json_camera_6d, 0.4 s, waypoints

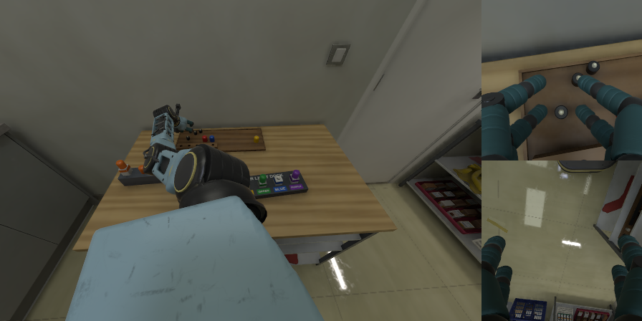R 396 349 146, 0 68 73, -27 -71 65, 112, tips 19 -66 131, 19 66 131, -19 66 131, -19 -66 131. L -305 -181 898, 7 5 100, 99 8 -8, 31, tips 19 24 131, 19 -24 131, -19 -24 131, -19 24 131. Base. Head 74 47. Camera 618, 0 -68 -74
{"right": {"position": [0.396, 0.349, 0.146], "rotation": [-0.962, 0.199, -0.185, -0.272, -0.707, 0.653], "gripper": 0.112, "thumb": [0.019, -0.066, 0.131], "index": [0.019, 0.066, 0.131], "middle": [-0.019, 0.066, 0.131], "ring": [-0.019, -0.066, 0.131]}, "left": {"position": [-0.305, -0.181, 0.898], "rotation": [0.087, -0.995, 0.044, 0.994, 0.084, -0.077], "gripper": 0.031, "thumb": [0.019, 0.024, 0.131], "index": [0.019, -0.024, 0.131], "middle": [-0.019, -0.024, 0.131], "ring": [-0.019, 0.024, 0.131]}, "base": [0.000, 0.000, 0.000], "head": [1.295, 0.825]}

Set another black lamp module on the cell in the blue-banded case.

{"right": {"position": [0.396, 0.349, 0.146], "rotation": [-0.962, 0.200, -0.185, -0.272, -0.707, 0.653], "gripper": 0.112, "thumb": [0.019, -0.066, 0.131], "index": [0.019, 0.066, 0.131], "middle": [-0.019, 0.066, 0.131], "ring": [-0.019, -0.066, 0.131]}, "left": {"position": [-0.306, -0.152, 0.930], "rotation": [0.088, -0.995, 0.044, 0.994, 0.085, -0.074], "gripper": 0.032, "thumb": [0.019, 0.024, 0.131], "index": [0.019, -0.024, 0.131], "middle": [-0.019, -0.024, 0.131], "ring": [-0.019, 0.024, 0.131]}, "base": [0.000, 0.000, 0.000], "head": [1.292, 0.824]}
